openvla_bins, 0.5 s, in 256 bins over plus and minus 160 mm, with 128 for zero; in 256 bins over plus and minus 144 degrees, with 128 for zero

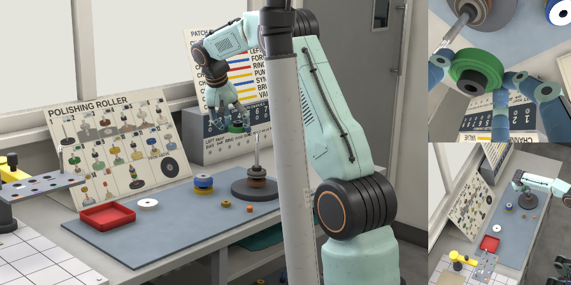R 42 -51 1682, 22 76 61, -87 -14 48, 36, tips 0 -59 151, 8 5 148, -8 6 147. Base. Camera 1457, 0 -96 -29

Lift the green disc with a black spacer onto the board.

64 176 144 128 128 128 39 128 128 128 128 128 128 128 128 128 128 128 128
